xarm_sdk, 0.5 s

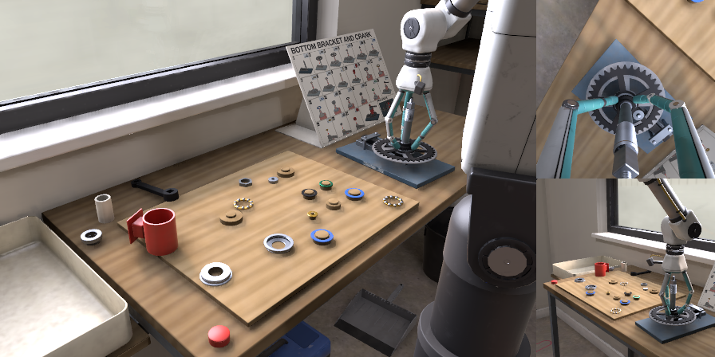R 157 -700 63, 0 0 -100, 96 -28 0, 33, tips 0 -23 199, 20 11 199, -19 12 199. Base. Camera 76 456 532, 33 -82 -46, -93 -37 0
arm.set_servo_cartesian([157.1, -700.0, 63.4, -179.9, 0.0, 73.9])
arm.set_gripper_position(158)
arm.move_thumb(0.0, -22.8, 199.3)
arm.move_index(19.8, 10.6, 199.0)
arm.move_middle(-19.5, 11.5, 199.2)
base.move(0.0, 0.0, 0.0)

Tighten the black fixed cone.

arm.set_servo_cartesian([157.5, -699.3, 63.4, -179.9, -0.1, 79.3])
arm.set_gripper_position(170)
arm.move_thumb(0.0, -23.6, 199.1)
arm.move_index(21.5, 11.3, 199.1)
arm.move_middle(-20.9, 12.6, 199.3)
base.move(0.1, 0.0, 0.0)
